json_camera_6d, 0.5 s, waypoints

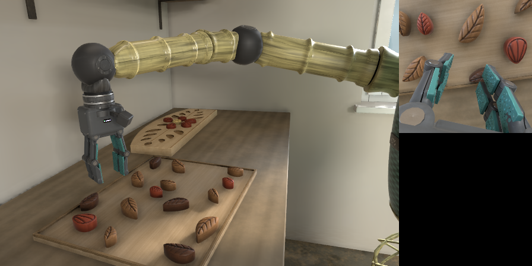R -207 82 684, 3 96 28, -74 21 -63, 48. Base. Camera 362, -2 -96 -29
{"arm": {"position": [-0.207, 0.082, 0.684], "rotation": [0.668, 0.189, -0.720, -0.744, 0.214, -0.633], "gripper": 0.048}, "base": [0.000, 0.000, 0.000]}

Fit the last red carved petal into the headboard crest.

{"arm": {"position": [-0.231, 0.133, 0.599], "rotation": [0.926, 0.085, -0.367, -0.376, 0.270, -0.886], "gripper": 0.048}, "base": [0.000, 0.000, 0.000]}
